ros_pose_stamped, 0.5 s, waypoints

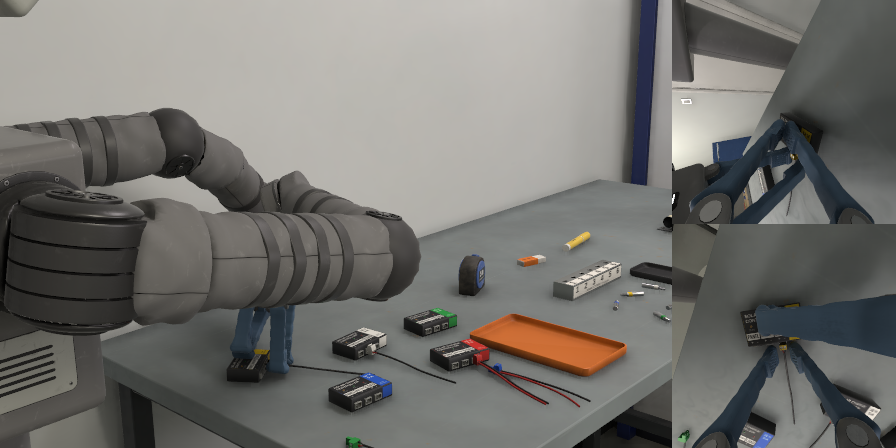R 520 79 19, -6 9 -99, 79 61 0, 18. L 482 120 38, -70 -47 -54, 46 29 -84, 0. Camera -310 -927 577, 67 70 -26, 72 -69 -3
right_pose: {position: {x: 0.5203, y: 0.0786, z: 0.0191}, orientation: {x: -0.442, y: -0.895, z: -0.025, w: 0.048}}
right_gripper: {position: 0.0179}
left_pose: {position: {x: 0.4818, y: 0.1204, z: 0.0383}, orientation: {x: -0.417, y: -0.773, z: 0.423, w: 0.223}}
left_gripper: {position: 0.0000}

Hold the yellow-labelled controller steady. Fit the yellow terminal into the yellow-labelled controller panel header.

right_pose: {position: {x: 0.5218, y: 0.0799, z: 0.0167}, orientation: {x: -0.449, y: -0.892, z: -0.021, w: 0.047}}
right_gripper: {position: 0.0000}
left_pose: {position: {x: 0.4758, y: 0.1218, z: 0.0292}, orientation: {x: -0.417, y: -0.772, z: 0.422, w: 0.226}}
left_gripper: {position: 0.0050}
